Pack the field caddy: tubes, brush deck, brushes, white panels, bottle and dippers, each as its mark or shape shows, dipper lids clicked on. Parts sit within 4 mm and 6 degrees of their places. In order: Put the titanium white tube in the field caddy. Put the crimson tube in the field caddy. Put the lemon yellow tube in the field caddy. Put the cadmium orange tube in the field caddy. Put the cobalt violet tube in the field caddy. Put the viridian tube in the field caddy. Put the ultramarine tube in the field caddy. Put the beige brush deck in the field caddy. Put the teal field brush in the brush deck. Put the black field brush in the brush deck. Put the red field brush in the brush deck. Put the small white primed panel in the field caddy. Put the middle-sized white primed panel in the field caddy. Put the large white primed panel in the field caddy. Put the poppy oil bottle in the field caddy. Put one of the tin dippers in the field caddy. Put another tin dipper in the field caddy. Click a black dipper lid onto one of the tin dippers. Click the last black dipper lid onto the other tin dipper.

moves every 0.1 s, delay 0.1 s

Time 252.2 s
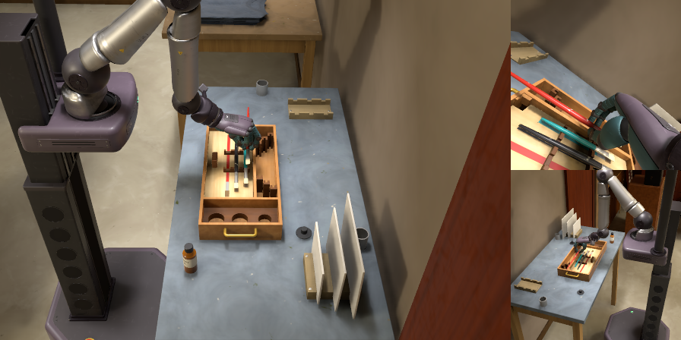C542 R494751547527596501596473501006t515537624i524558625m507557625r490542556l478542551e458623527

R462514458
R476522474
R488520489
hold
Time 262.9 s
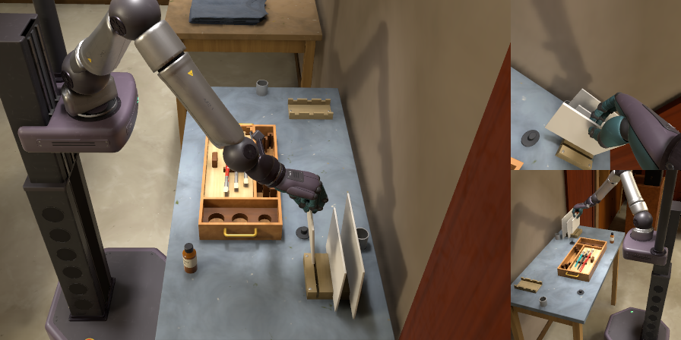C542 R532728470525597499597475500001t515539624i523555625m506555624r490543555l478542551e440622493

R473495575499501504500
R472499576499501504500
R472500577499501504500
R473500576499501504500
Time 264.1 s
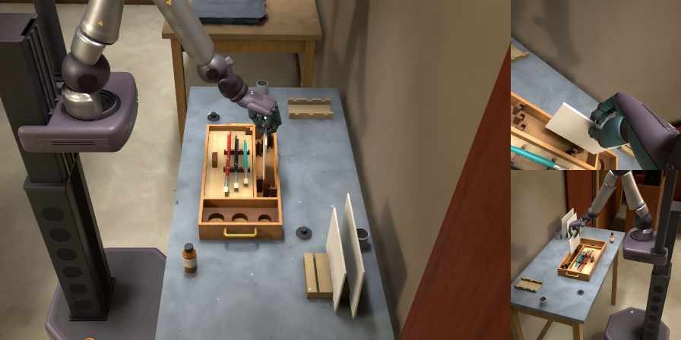C542 R507728542513599494599487498001t515539624i523555625m506555624r490543555l478542551e431603548

R490508524
R494506513
hold
R498501502
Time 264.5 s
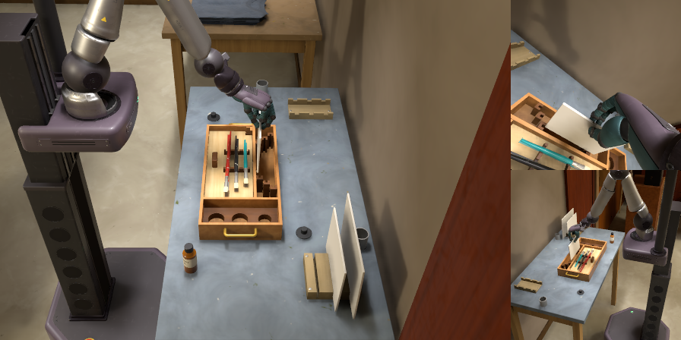C542 R504731550511599494599489498001t515539624i523555625m506555624r490543555l478542551e430605558

hold
hold
hold
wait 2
R499500498
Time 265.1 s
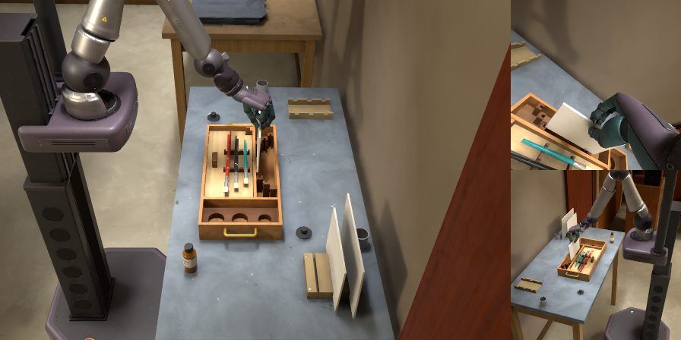C542 R504731551511599494599489498001t515539624i523555625m506555624r490543555l478542551e430605558

R499500497
hold
hold
hold
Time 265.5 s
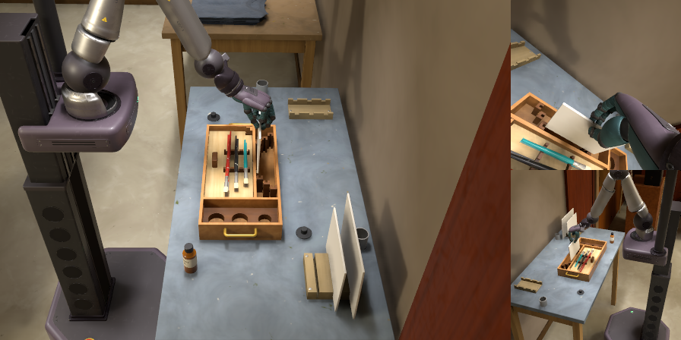C542 R504731550511599494599489498001t515539624i523555625m506555624r490543555l478542551e431605558

hold
Rl501499502
hold
hold
Rl501499501
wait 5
R500500499
hold
R501501500500499500500
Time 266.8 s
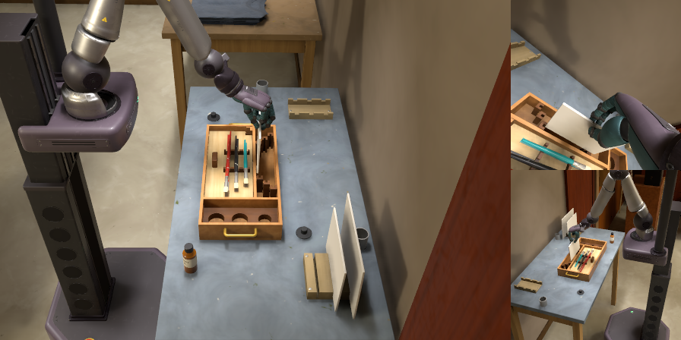C542 R504732550511599494599489498001t515539624i523555625m506555624r490543556l479540553e431605558

R501501500
R501502500501498500500
R501502500
hold
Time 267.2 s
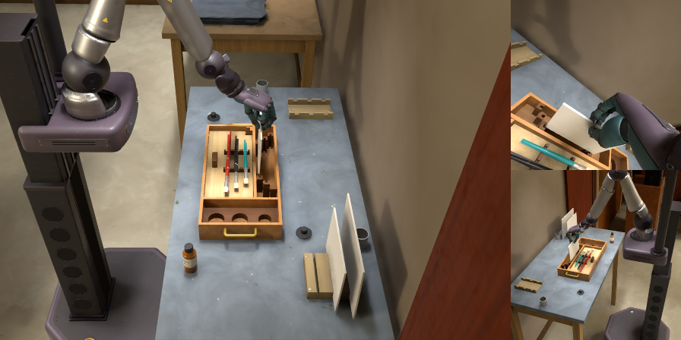C542 R505732550511599494599489500001t515539624i523555625m506555624r490543556l479540553e432606558

hold
hold
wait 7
R499500499
R499502499
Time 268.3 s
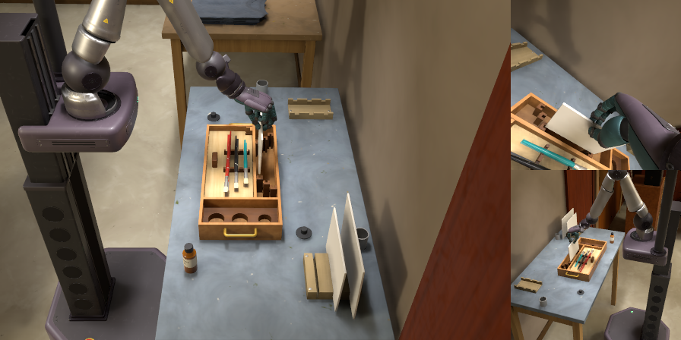C542 R505733551511599495599489500001t515539624i523555625m506555624r490543556l479540553e433606557

R499505499
R499506500
R499506502
R499507502
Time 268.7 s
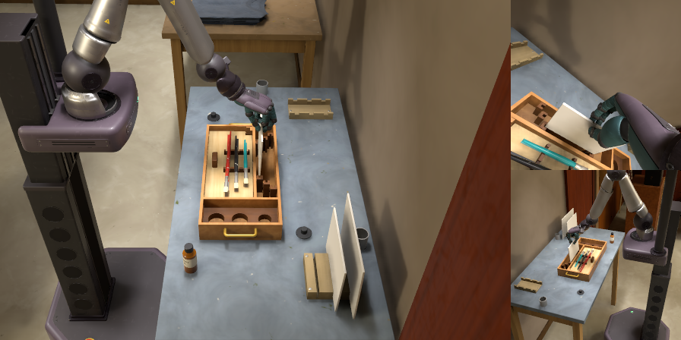C542 R505734551511599495599489500001t515539624i523555625m506555624r490543556l479540553e434607557

R499508501
R499506500
R499503499
hold
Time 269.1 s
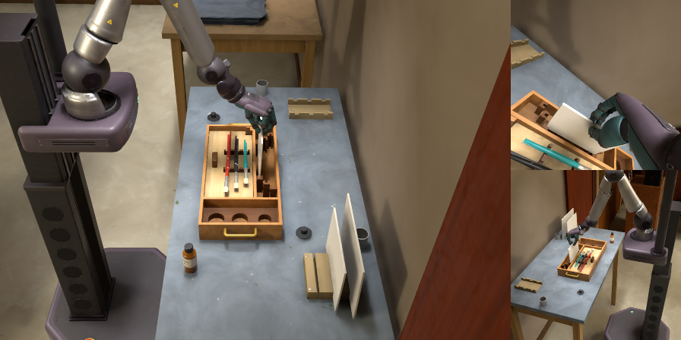C542 R505737551511599495599489500001t515539624i523555625m506555624r490543556l479540553e436608558

hold
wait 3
R498511497501499499500e513508501
R497522494503499497500e526516497
R495530493505499497500e534521494
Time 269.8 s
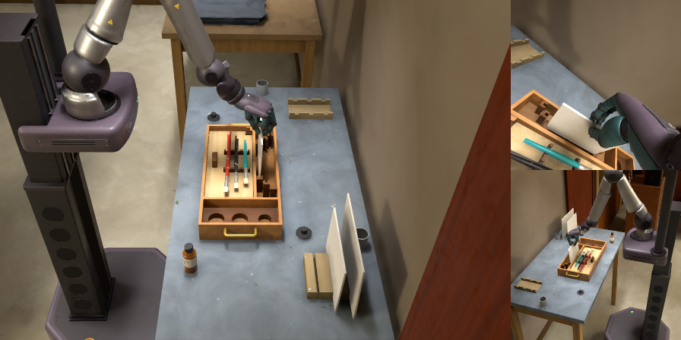C542 R505739551512599495599488501001t515539624i523555625m506555624r490543556l479540553e437609559

R495528493506500497500
R496519495
R497510497
R498503499501500499500
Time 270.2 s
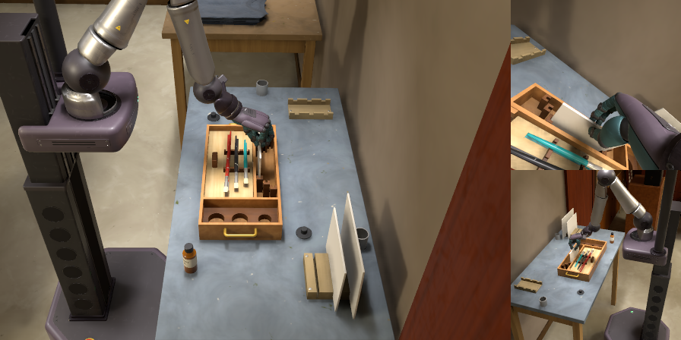C542 R504747550515599500599485500001t515539624i523555625m506555624r490543556l479540553e448615557

hold
hold
hold
Rt500506498i500498499m500498499
Rt500499500i500499500m500499500
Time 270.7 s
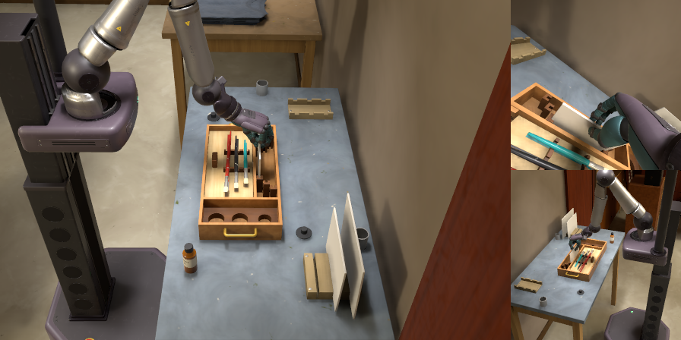C542 R504748550515599501599485500001t515539624i523555625m506555624r490543556l479540553e449616557

Rt500498500i500502500m500502500
Rt500496500i500504500m500504500
Rt500497500i500505500m500505500
Rt500497500m500503500r500499501l500500501
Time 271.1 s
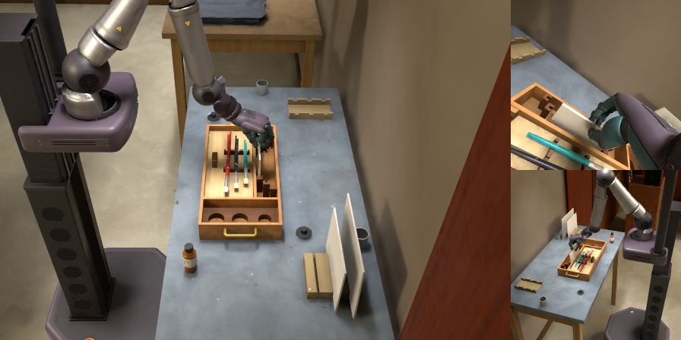C542 R504748550515599501599485500005t515536624i524557625m506557624r490543556l479540553e449616557

Rt500498500i500503500m500502500r500498504l500500503
Rt500498500r500499503
Rr500498506
Rr500499504l500500502
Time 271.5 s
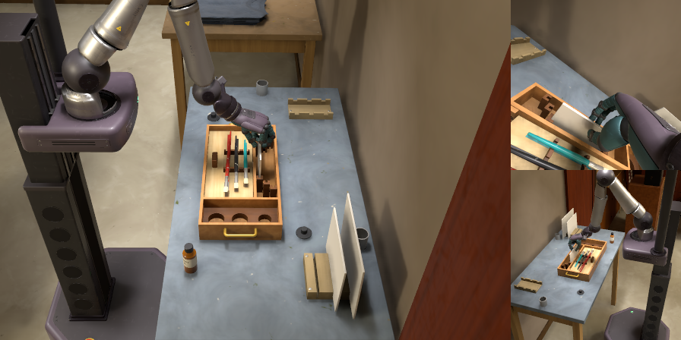C542 R504748550515599501599485500012t514533624i524561625m506561624r490542559l478540555e449616556

Rm500501501r500500504
Rr500500502l500500502
Rt501499500r500500502
Rr500500502l501500502
